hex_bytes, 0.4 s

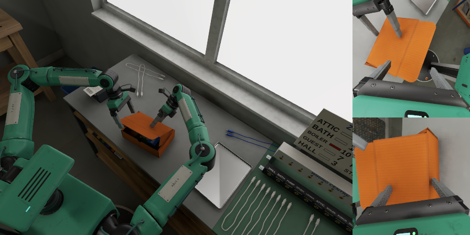R -68 977 684, -60 70 -40, 29 65 71, 110. L -203 874 634, 30 90 -33, -31 -24 -92, 110. Base. Camera 1888, 3 80 59, 100 -4 0

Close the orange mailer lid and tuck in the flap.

800800800800800800000A2C81B9476577259DC000800800800
